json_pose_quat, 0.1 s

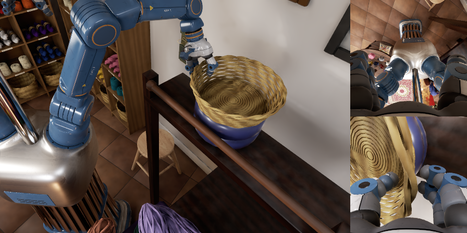R 181 -614 1498, -26 -34 -91, 54 73 -43, 30, tips 0 -26 115, 15 26 117, -15 26 117. L 306 32 1615, 0 0 -100, 0 -100 0, 115, tips 0 72 116, 15 -71 117, -15 -71 117. Camera -549 -534 2047, 67 1 -74, 6 -100 5
{"right": {"position": [0.181, -0.614, 1.498], "rotation": [0.071, -0.308, -0.926, 0.206], "gripper": 0.030, "thumb": [0.000, -0.026, 0.115], "index": [0.015, 0.026, 0.117], "middle": [-0.015, 0.026, 0.117]}, "left": {"position": [0.306, 0.032, 1.615], "rotation": [0.000, 1.000, 0.000, 0.000], "gripper": 0.115, "thumb": [0.000, 0.072, 0.116], "index": [0.015, -0.071, 0.117], "middle": [-0.015, -0.071, 0.117]}}

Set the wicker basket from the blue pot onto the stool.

{"right": {"position": [0.179, -0.616, 1.491], "rotation": [0.070, -0.307, -0.926, 0.206], "gripper": 0.017, "thumb": [0.000, -0.021, 0.113], "index": [0.015, 0.022, 0.115], "middle": [-0.015, 0.022, 0.115]}}
